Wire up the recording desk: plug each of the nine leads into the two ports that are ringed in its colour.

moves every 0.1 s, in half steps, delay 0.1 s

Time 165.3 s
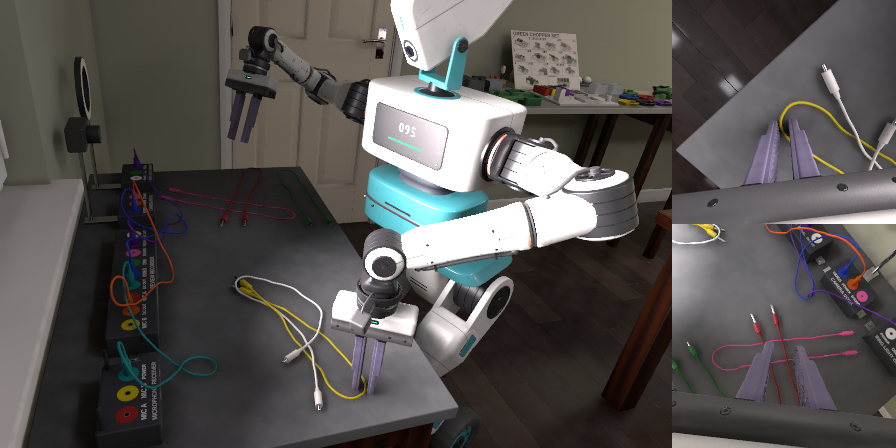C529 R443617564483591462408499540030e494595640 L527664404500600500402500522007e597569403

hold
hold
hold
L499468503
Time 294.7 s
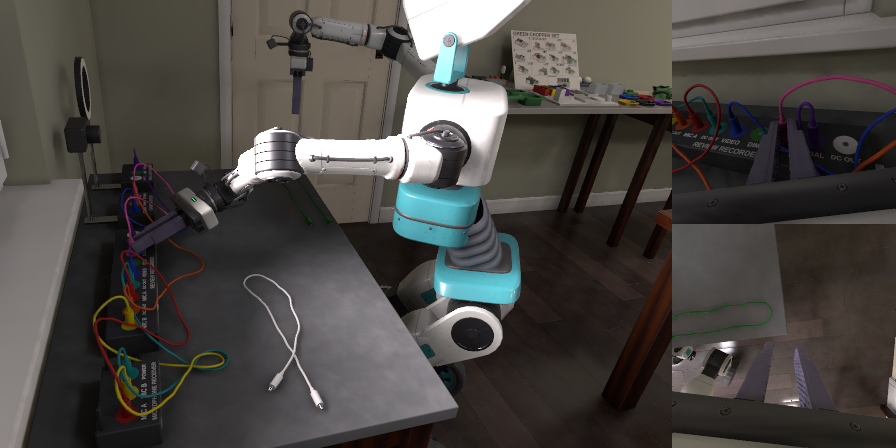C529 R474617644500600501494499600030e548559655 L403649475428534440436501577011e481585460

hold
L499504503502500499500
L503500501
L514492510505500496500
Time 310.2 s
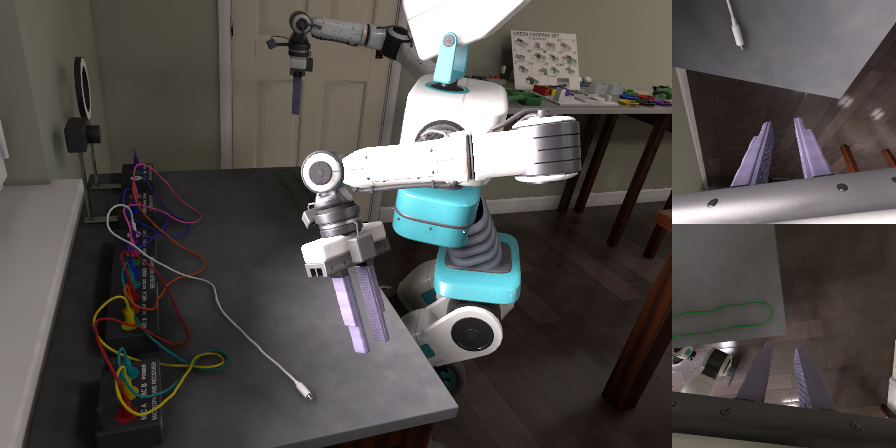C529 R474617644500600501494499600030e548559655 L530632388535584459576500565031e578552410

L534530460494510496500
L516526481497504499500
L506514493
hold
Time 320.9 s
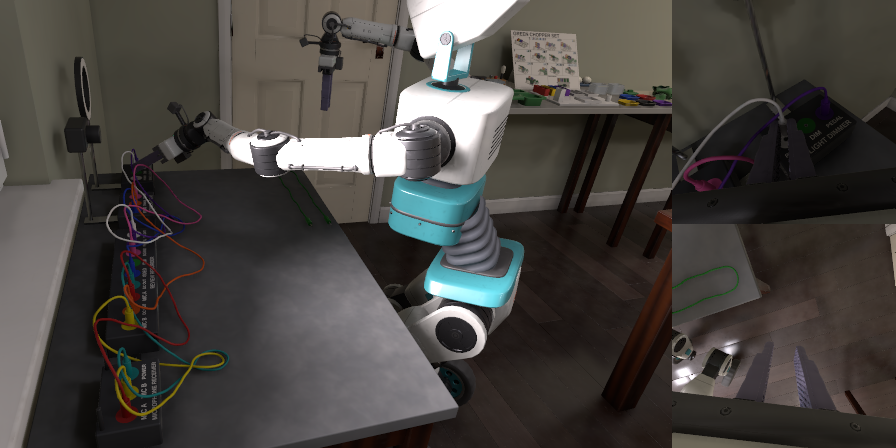C529 R498617663500600501513499599030e572559660 L371646570419557515518501598010e473600503

L500514500
L500516500
L502522499
L502528499
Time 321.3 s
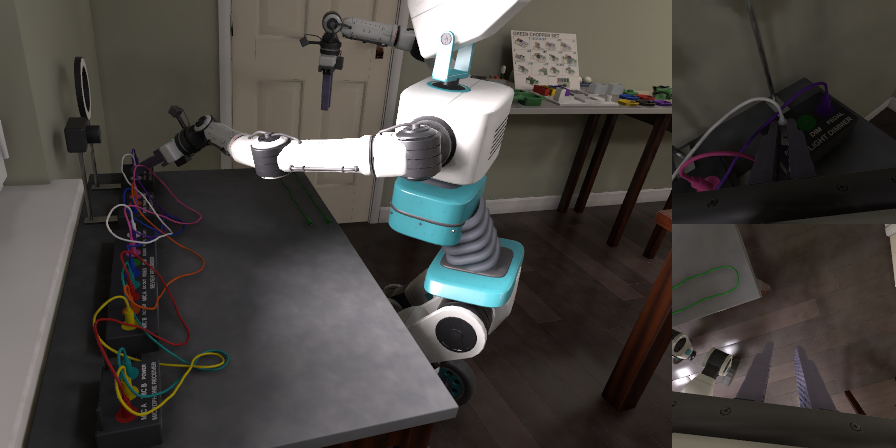C529 R498617662500600501513499599030e571559660 L371648570418555515518501598010e473602503

L501530497
hold
L501530497
hold
L502524499
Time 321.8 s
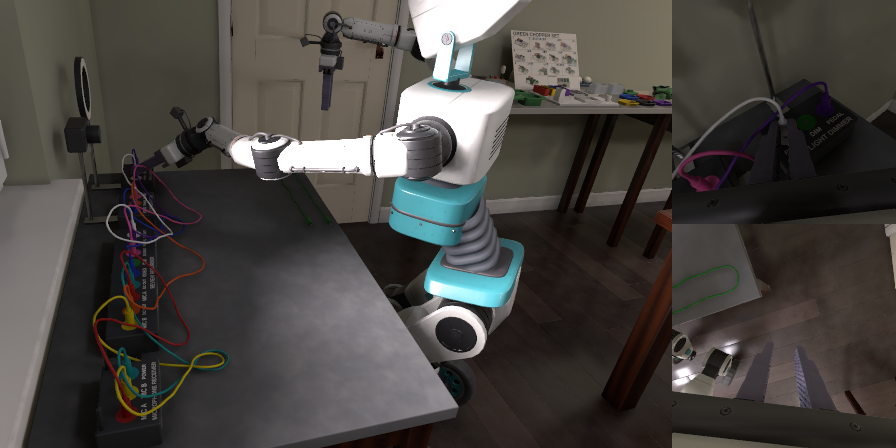C529 R498617662500600501513499599030e572559660 L371648570417554515518501598010e473602502

L500500500
L498462501
L498446501
L498446501
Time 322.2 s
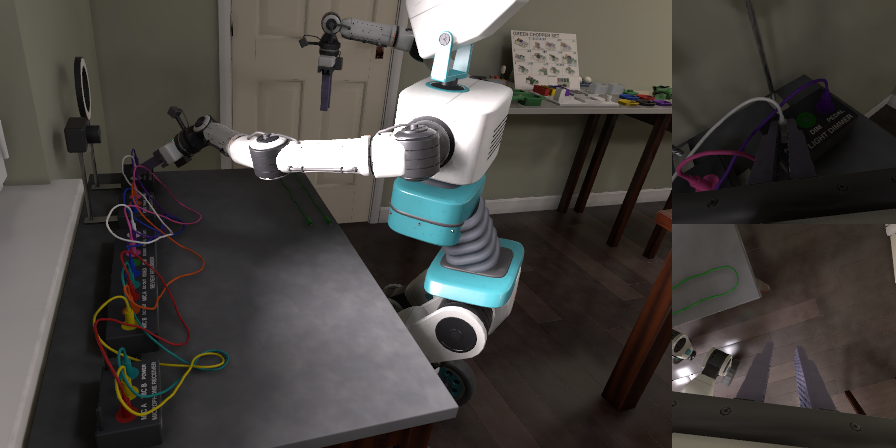C529 R497617663501600501513499599030e571559660 L370644570419557515518501598010e473599502

L498482501
hold
hold
hold
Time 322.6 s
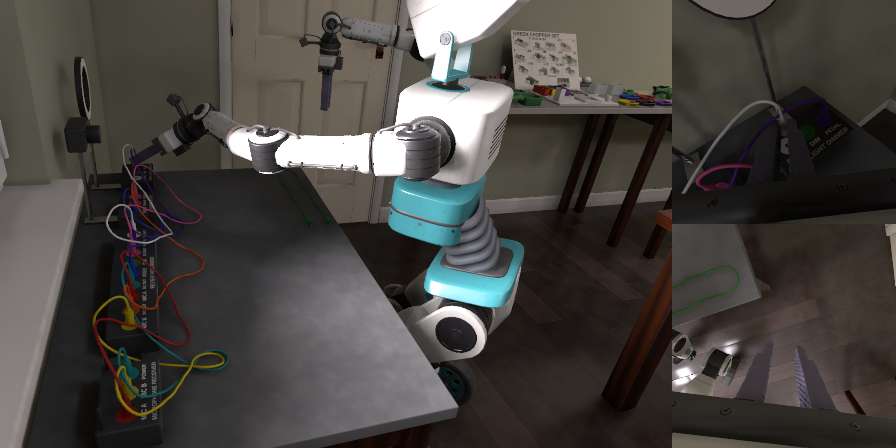C529 R498617662500600501513499599030e571559660 L370640570419557515518501598010e472598502

L502516499
L502532499
L500532500
L501520502
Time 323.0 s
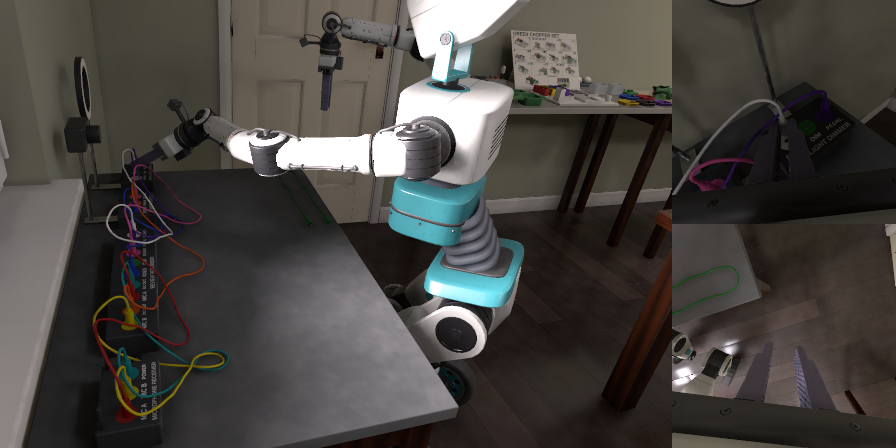C529 R498617662500600501513499599030e572559660 L370645570419557515518501598010e473600502

L503512501
L500510500
hold
hold
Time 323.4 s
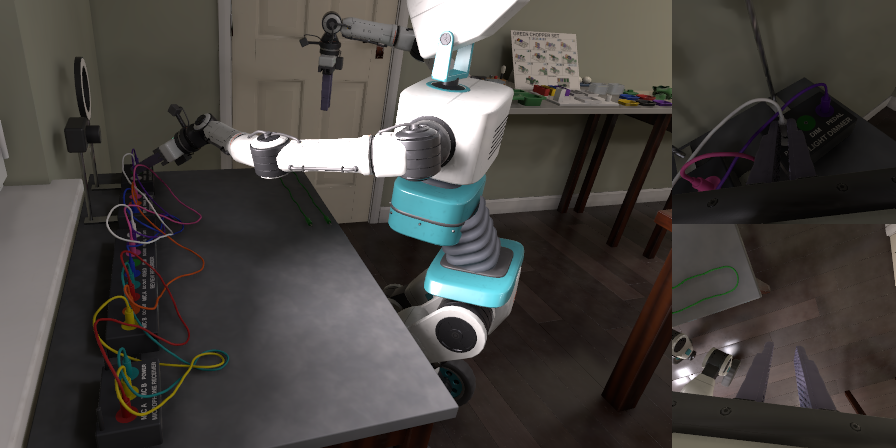C529 R498617662500600501513499599030e572559660 L371647570419557515518501598010e473601503

hold
L500500500
L500502500
L499504498
L499506498
L501510497
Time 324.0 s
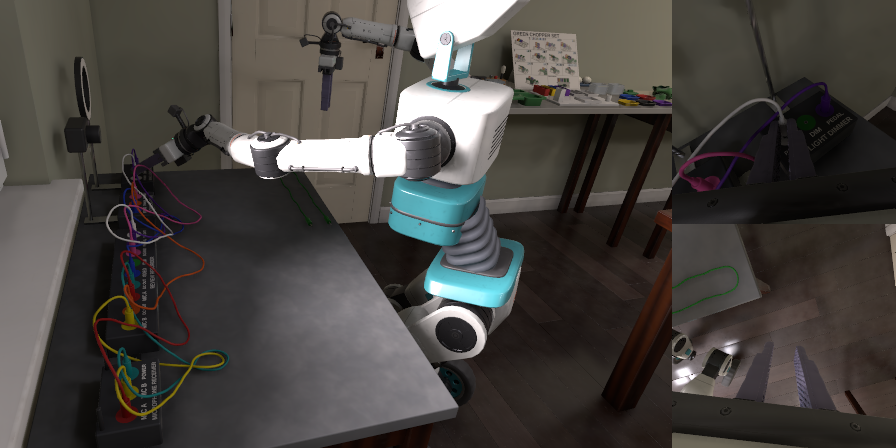C529 R498617662500600501513499599030e572559660 L371648570419557515519501598010e473601503

L502514499
L502520499
L501524497499500498500
hold
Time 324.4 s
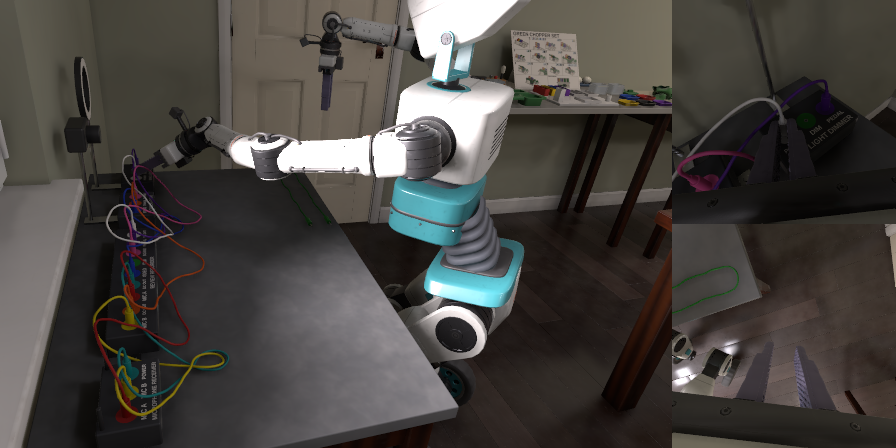C529 R498617662500600501513499599030e572559660 L371649570418555515519501598010e474602502

hold
hold
hold
L501532497e502500506
L503546497e503502508
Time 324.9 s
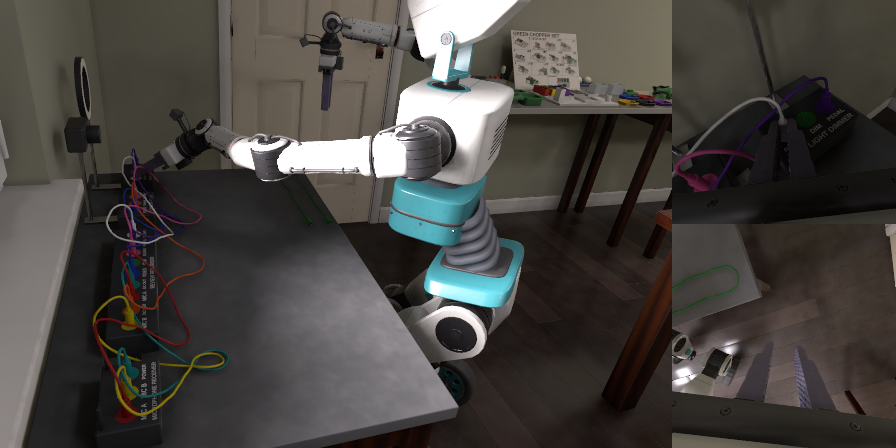C529 R498617662500600501513499599030e571559660 L371650570418556515519501598011e473602502

L503548497e503506509
L503544497
L501528497
L500510500
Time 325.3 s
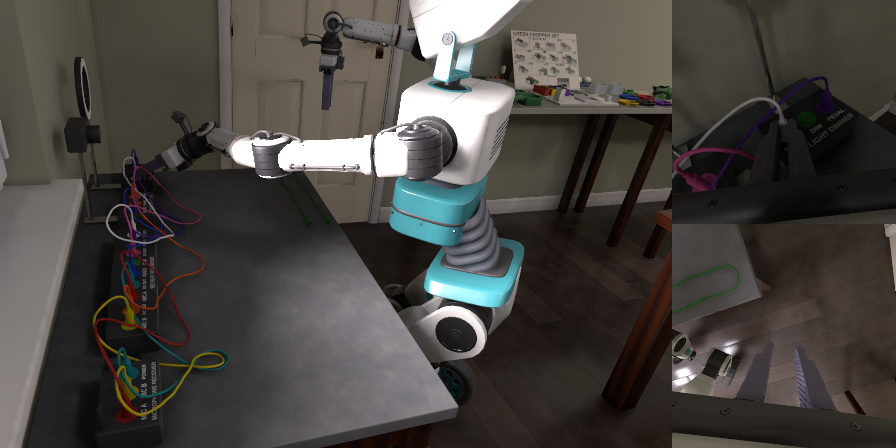C529 R498617662500600501513499599030e572559660 L371650570417553515519501598011e473601502

L500502500
L500496500
L500500500
L501506502
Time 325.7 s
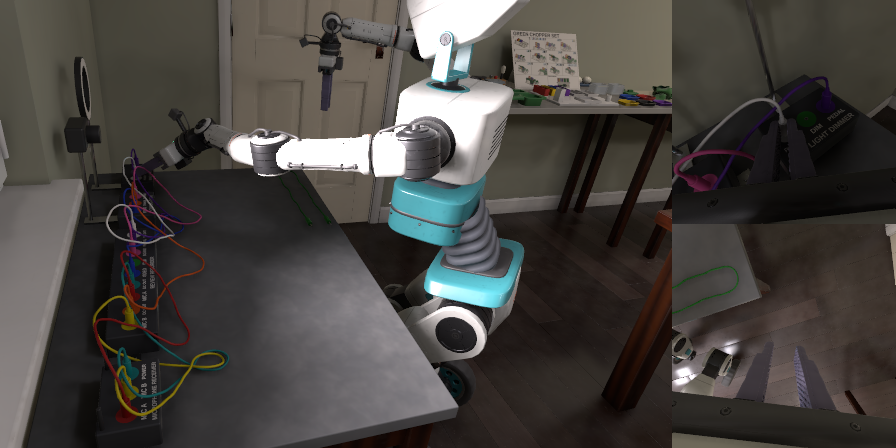C529 R498617663500600501513499599030e571559660 L371650570419557515519501598011e473600503

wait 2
L500508500
hold
L500508500499500498511
hold
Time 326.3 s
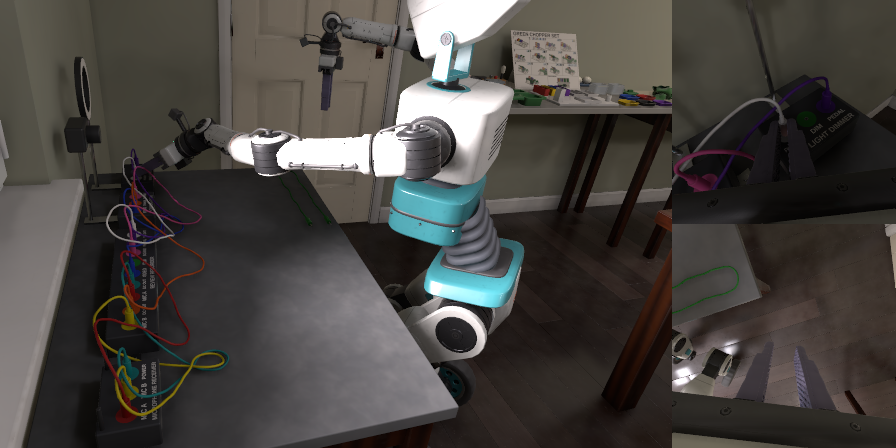C529 R498617662500600501513499599030e571559660 L371650570419556515518501598011e473600503

hold
hold
hold
L500500500
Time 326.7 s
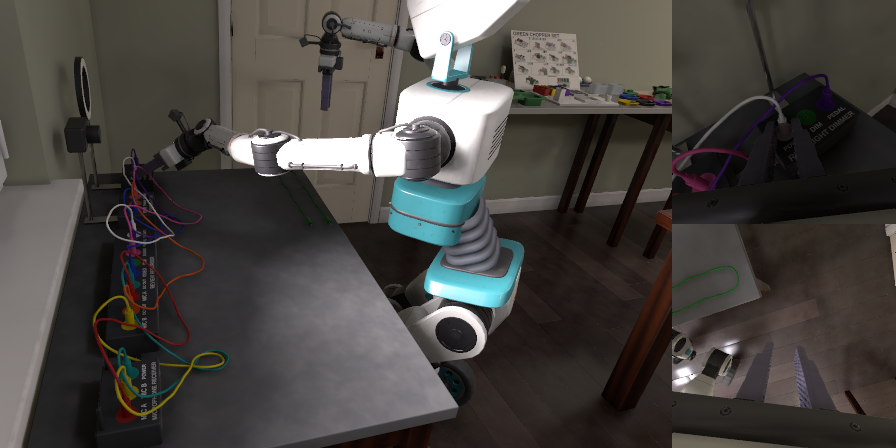C529 R498617662500600501513499599030e572559660 L371651570419557515518501598022e473600504

L502498499
L514486497499500496500
L528472494498500490500
L546458492498502482500
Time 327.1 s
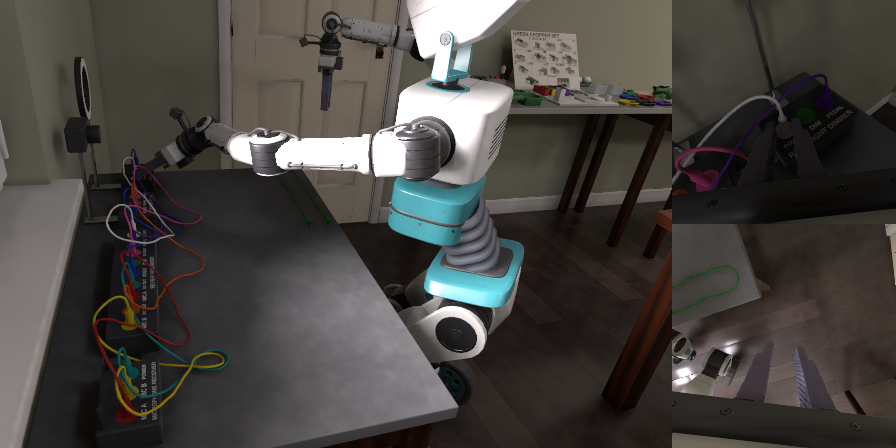C529 R498617663500600501513499599030e571559660 L374647569421560514518501598022e472598500

L564452487495504474500
L590452484492508467500
L613458484489514459509
L627468481486522456500
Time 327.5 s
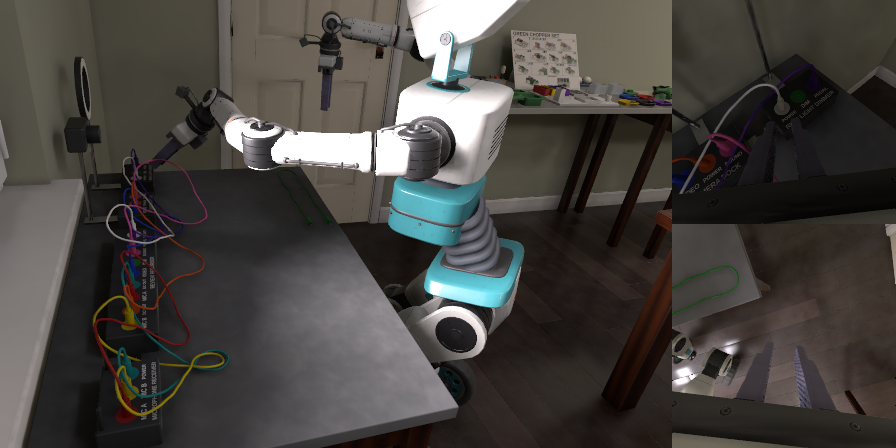C529 R498617662500600501513499599030e571559660 L393637566438577515525501597022e470590490

L634476481485526452500
L636486482483528453500
L639492483479530454500
L641496482477532455500
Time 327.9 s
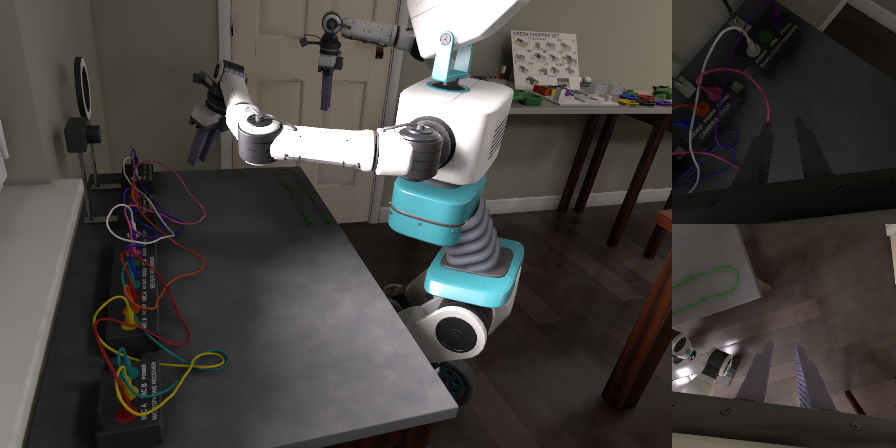C529 R498617662500600501513499599030e571559660 L422633562470595514545501589031e469585485

L641500482475534456500
Re500500500 L639506483472534459500e501486525
L639510483469534462500e504468528
L637512484468534465500e506454534
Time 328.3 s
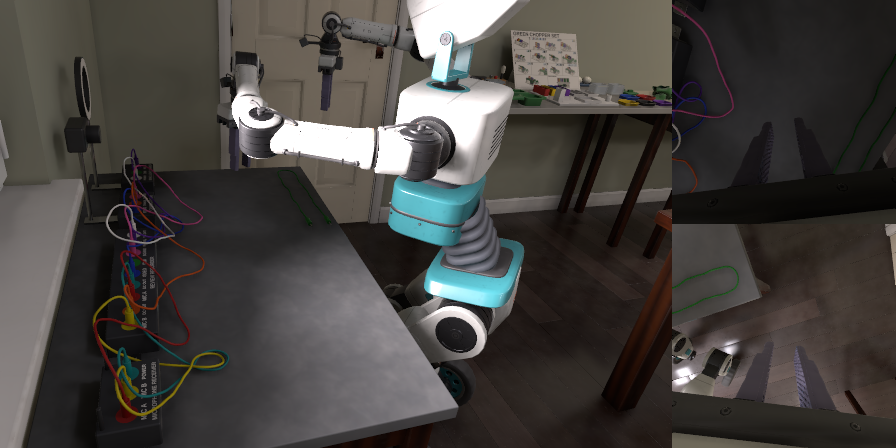C529 R498617662500600501513499599030e571559659 L453634558501600497567501574031e469581489

L635514484467534468500e510448545
L633520485468532471500e514448556
L629526485467532474500e520460565
L624532484466530476500e524474576
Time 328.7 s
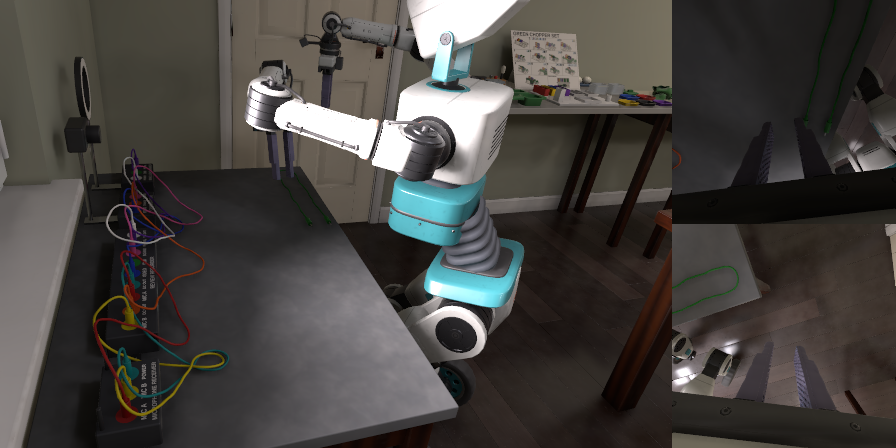C529 R498617663501600501513499599030e571559660 L482638555518594471584501555031e472571500

L618538484467528480500e523504581
L600540489476524486500e523510568
L578544491481518490500e523508557
L548540493489510493500e514516538
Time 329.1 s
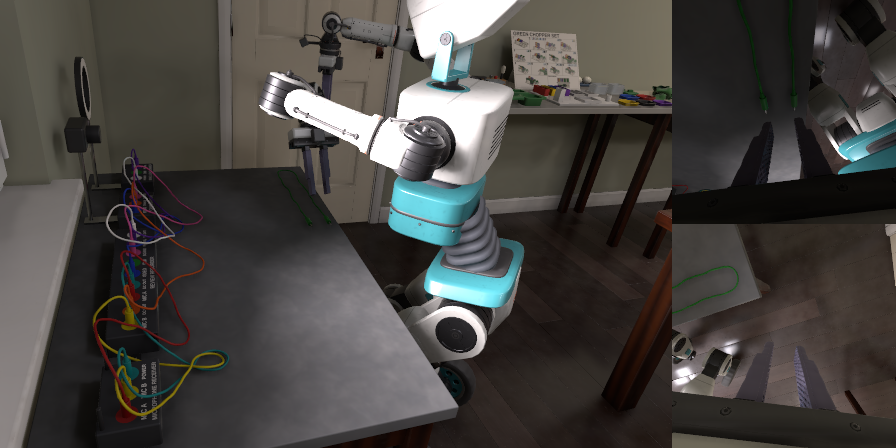C529 R498617662501600501513499599030e571559660 L504647552520583448593501538031e478571516

L525534497e504520516
L508518499e500512504
Le501502502
L501500502
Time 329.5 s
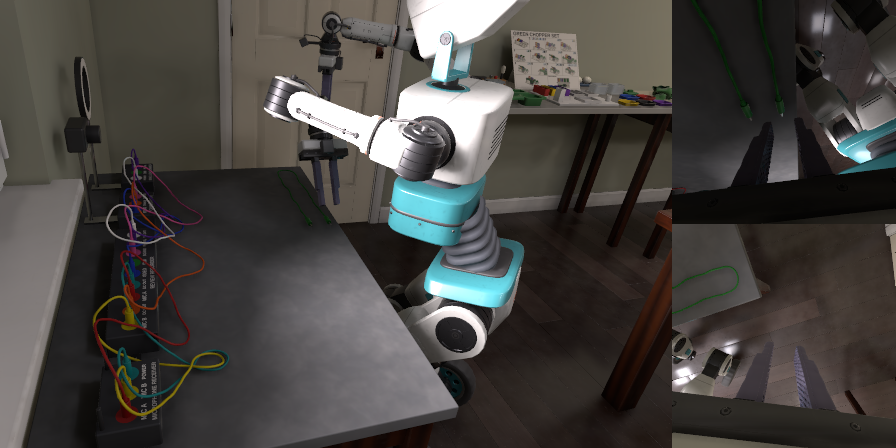C529 R498617662500600501513499599030e571559660 L507652552521582447593500537031e478574518

L500502500500500500500
L498504501
L497518499500502500500
L499534496
L499542498500502500500
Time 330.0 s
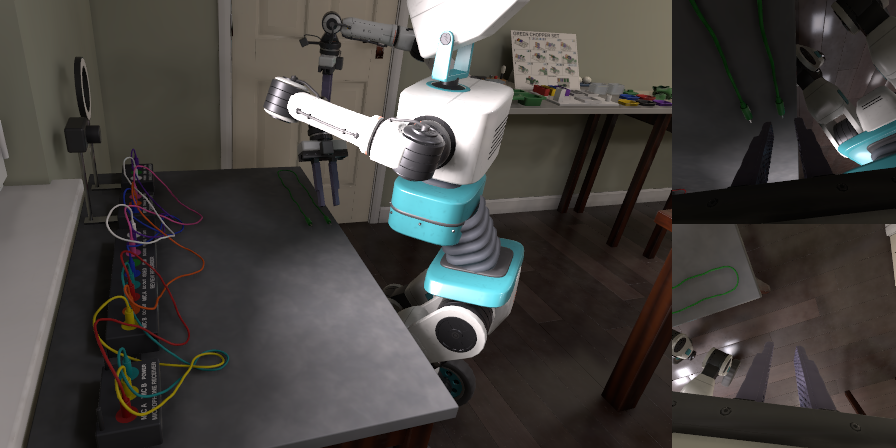C529 R498617662500600501513499599030e572559660 L507655552521582447593500536031e478576518

L500540500
L500532500
L499520498
L500510500
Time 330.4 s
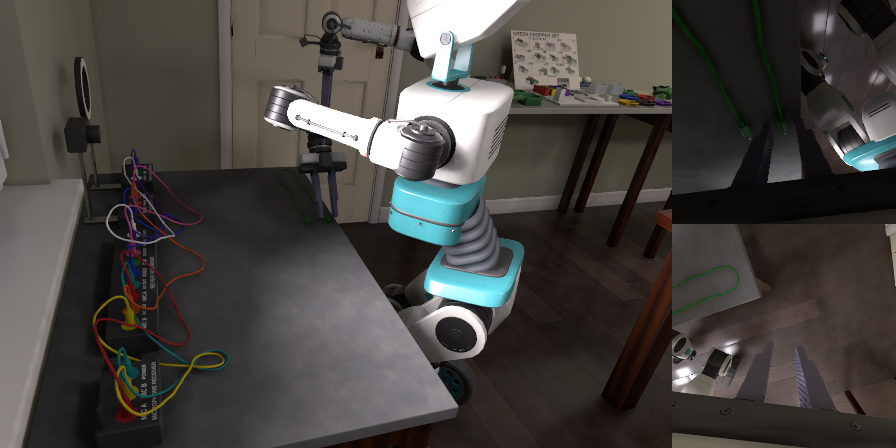C529 R498617663500600501513499599030e572559660 L507663552520582446594500535031e478580519

L500504500
L500504500500500500470
hold
hold
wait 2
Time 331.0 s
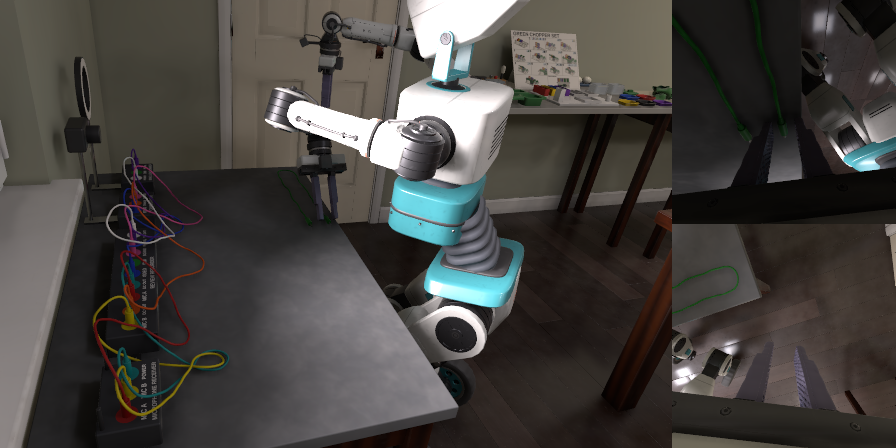C529 R498617662500600501513499599030e572559660 L507663552520582446594500535023e478580520

hold
hold
hold
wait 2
L499484498
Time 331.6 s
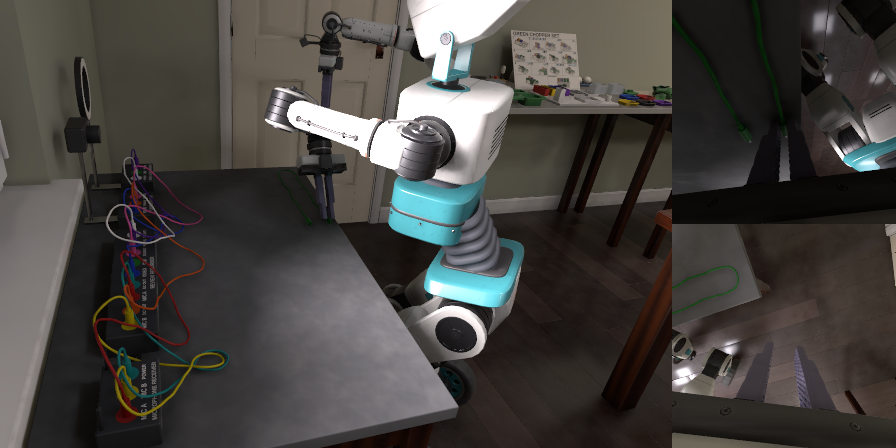C529 R498617662500600501513499599030e572559660 L507663552520582446594500535011e478580520

L497462497503500501500
L488438490505496502500
L477426479508490504500
L456422461515480507500
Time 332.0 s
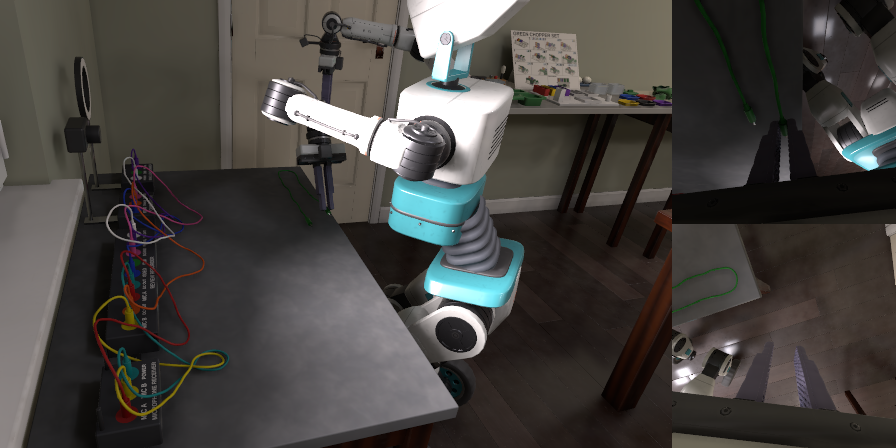C529 R498617663500600501513499599030e572559660 L504651549520584450592501539011e476572512

L439424444523470511500e477434362
L426432433530462517500
L420442427531458521500
L416452422531454525500
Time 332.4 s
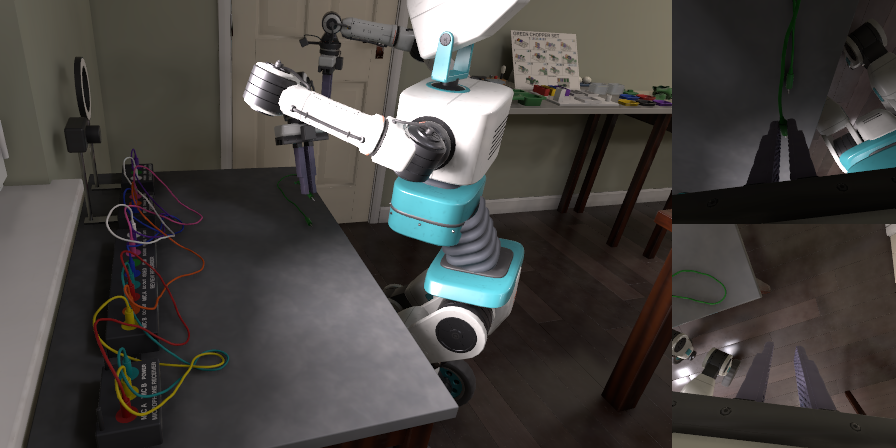C529 R498617662500600501513499599030e571559659 L489636535519595476578500562011e474560477

L413458419528452530500
L410464418526452535500
L408470417523450539500
L408474417519450540500e561530388
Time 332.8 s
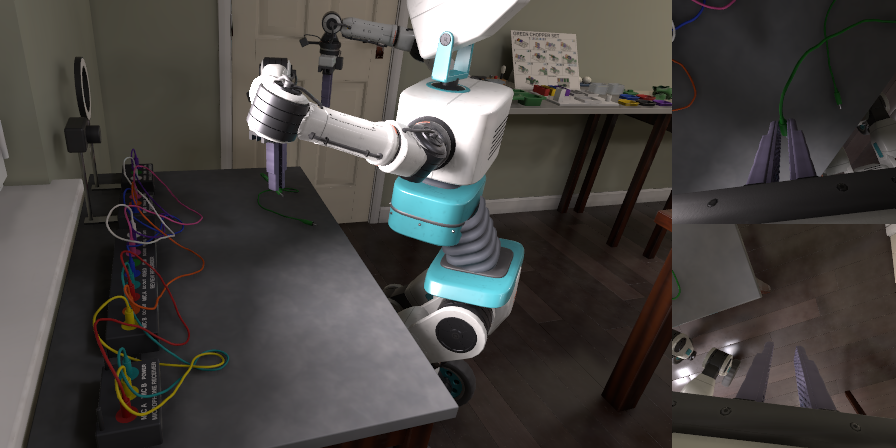C529 R498617662500600501513499599030e571559660 L469627517497600501550500587011e485563442

L408478417515450541500e560534408
L406482418512450545500e554540427
L406486418508450546500
L405488416502450546500
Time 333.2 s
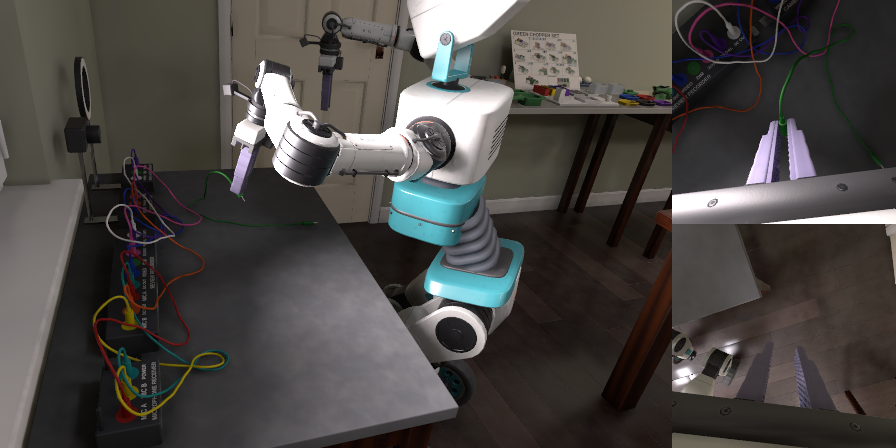C529 R498617662500600501513499599030e572559660 L449623499464593505514500599011e497572425

L404492414498448548500
L404498414494448547500
L404502414491450546500
L402512413487452545500e482502515
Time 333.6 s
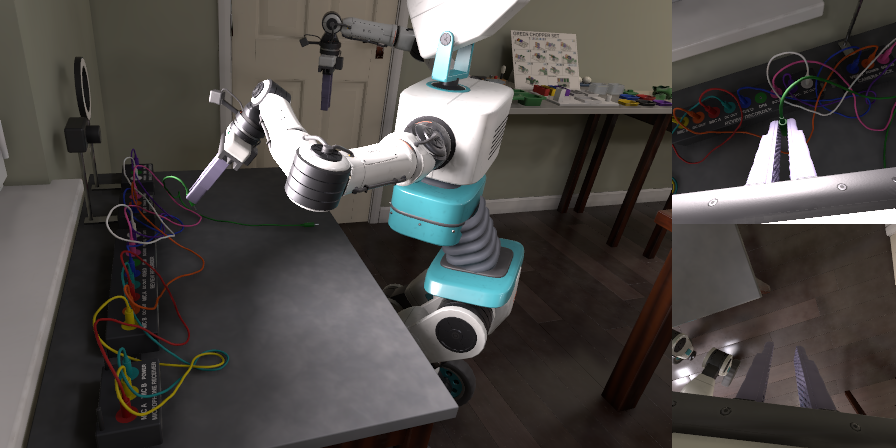C529 R498617662500600501513499599030e572559660 L429622480436575483475501597011e500577422

L405526416483454540500e467496527
L430552438487468528500e468496529
L462578465492484514500e474508522
L481582484496494506500e479514518
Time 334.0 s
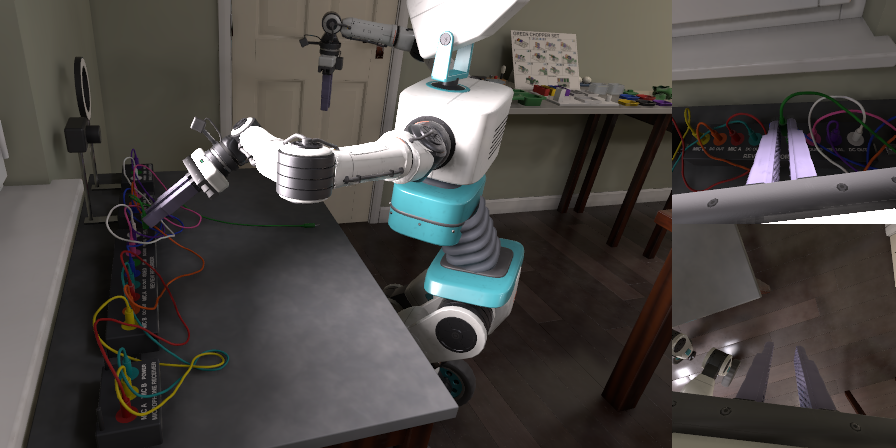C529 R498617663500600501513499599030e572559660 L414633466429558460452501587011e494578427

L492578496e482516515
L488550502e487516511
L477522502
L474506503
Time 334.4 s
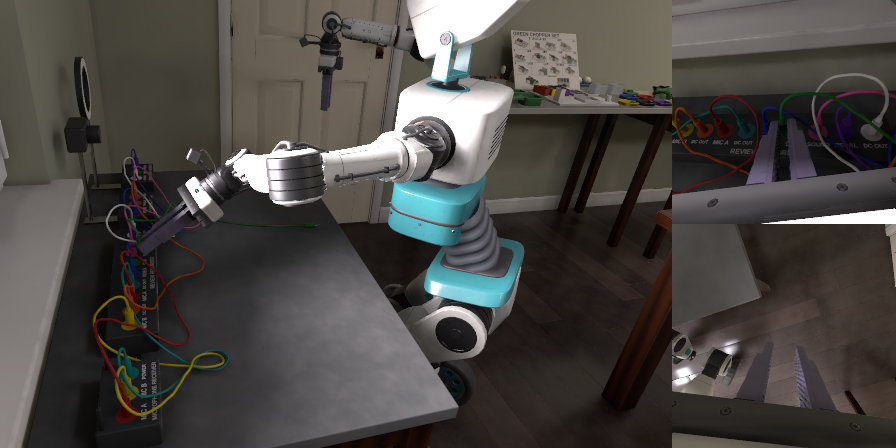C529 R498617662500600501513499599030e572559660 L410644466429557459451501587011e490580430

L478502504
L488502502
L496500501
hold
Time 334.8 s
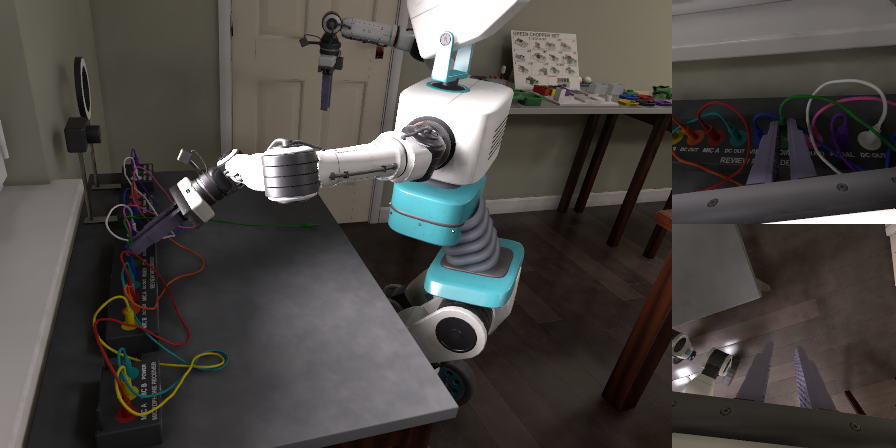C529 R498617662500600501513499599030e571559660 L407645466429557459451501587011e489580432

hold
hold
hold
hold
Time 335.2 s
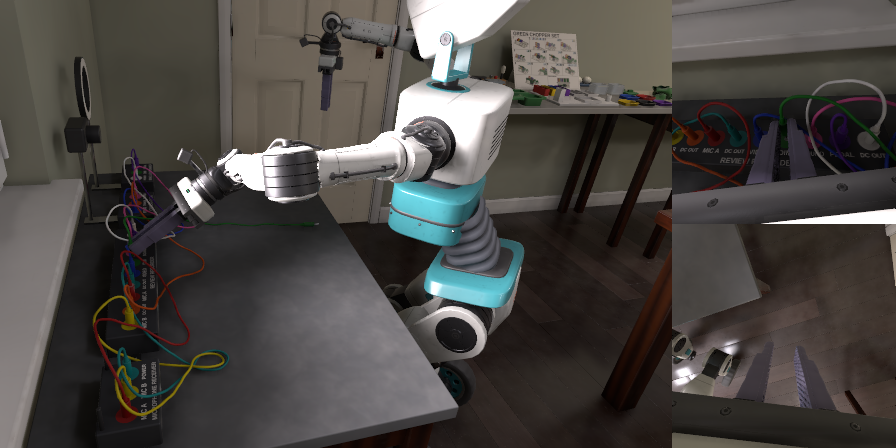C529 R498617662500600501513499599030e571559660 L407645466429557459451501587011e489580432

hold
hold
hold
hold
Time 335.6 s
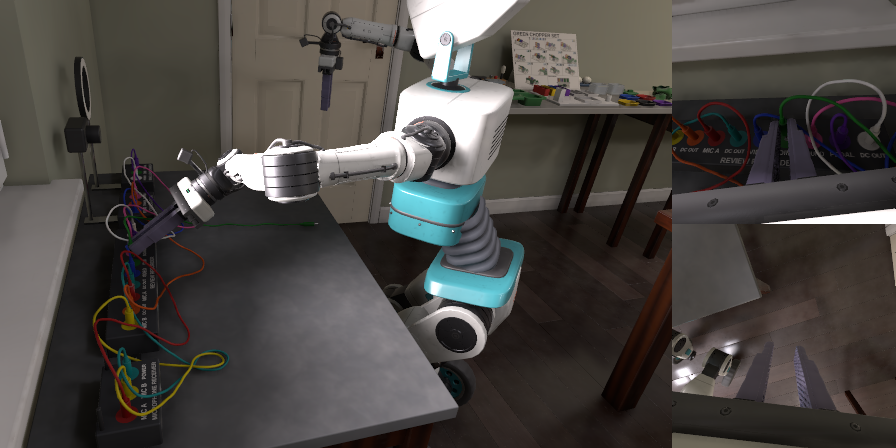C529 R498617662500600501513499599030e571559660 L407645466429557459451501587011e489580432

hold
hold
hold
hold
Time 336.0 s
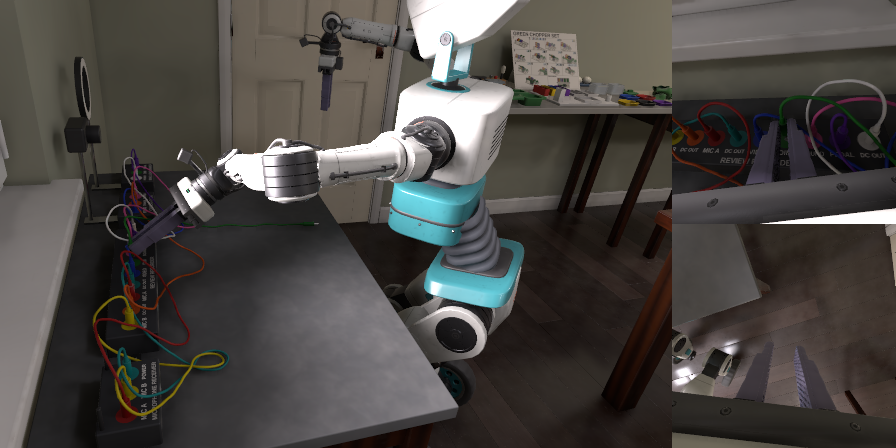C529 R498617662500600501513499599030e571559660 L407645466429557459451501587011e489580432

hold
L498506501
L498512501
L498516501
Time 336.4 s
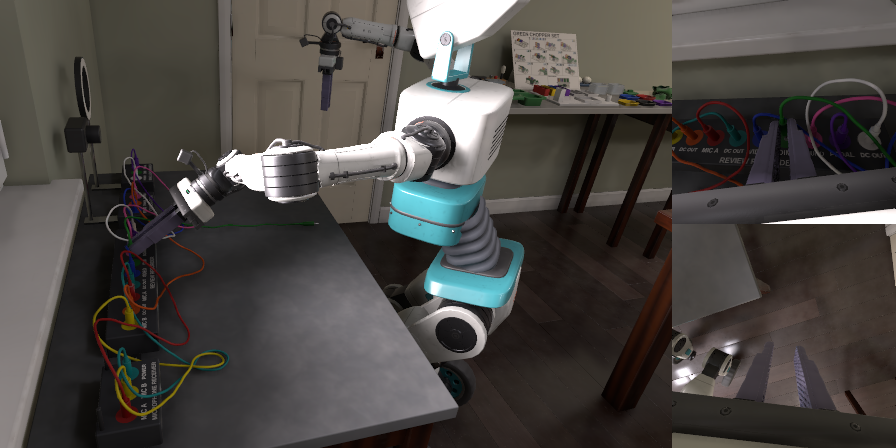C529 R498617662500600501513499599030e571559660 L407646466429557459451501587011e489580432

L500518500
L502524499
L502530499
L502520499
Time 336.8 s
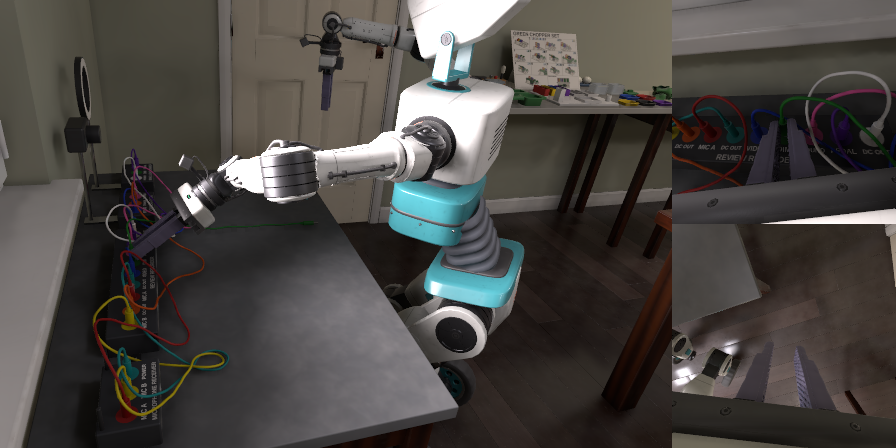C529 R498617663500600501513499599030e571559660 L407648466428556459451501587011e488581433

hold
hold
L502538499
L504554499
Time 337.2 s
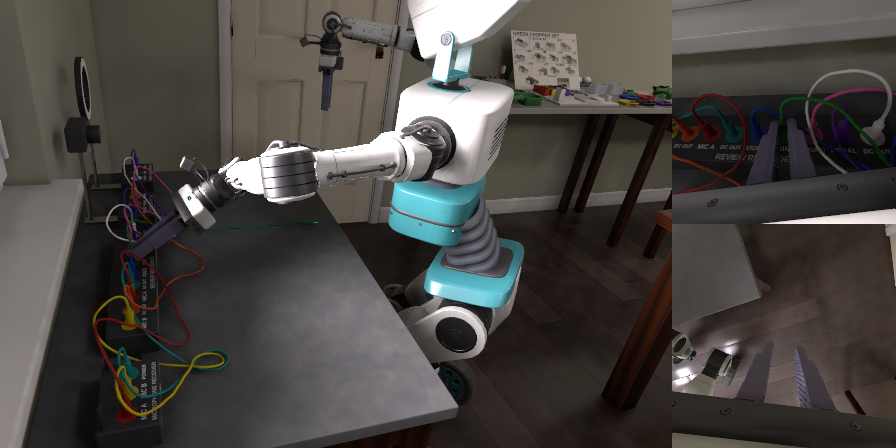C529 R498617663500600501513499599030e571559660 L407649466428555458451501587011e487582433

L504548499502502495500
L504542499
L503522501
L501504502
